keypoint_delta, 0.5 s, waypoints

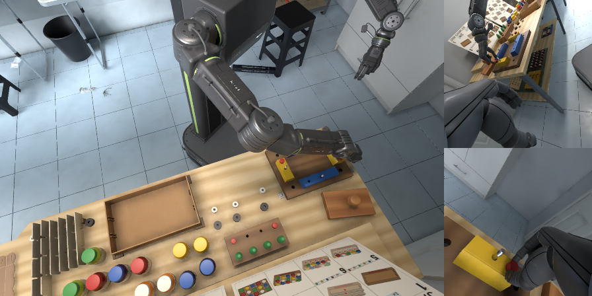R 451 821 362, 1 100 0, 97 -1 23, 8, tips 13 23 104, 13 50 106, 6 38 53, -8 36 47, -18 35 43. L 586 770 739, 1 100 0, 44 -1 90, 50, tips 13 -8 105, 20 -71 105, 5 -70 106, -8 -34 55, -18 -33 50. Base. Camera 845, -1 90 44, 100 1 0

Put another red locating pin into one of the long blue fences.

R500501500488499497512499503t500493500i499511500m500499505r500497504l500498504 L500500500502500504498500496t500500500i500500500m500500500r500500500l500500500 B500500500
